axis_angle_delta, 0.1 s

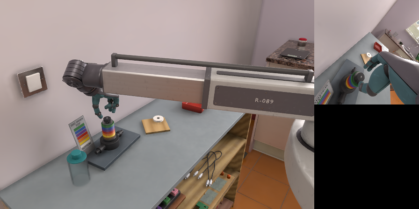R 777 -38 1030, 0 -1 -100, -34 -94 1, 41, tips 15 20 122, 23 76 123, 6 76 123, -9 32 78, -18 32 70. Base. Camera 328 713 1535, 27 -83 -48, -95 -31 -1

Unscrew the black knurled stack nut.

position: 0.0 0.0 -1.1; gripper: 3.7; thumb: 0.0 0.3 0.0; index: 0.0 -0.2 0.0; middle: 0.0 -0.2 0.0; ring: 0.0 0.0 0.0; little: 0.0 0.0 0.1
base: 0.0 0.0 0.0
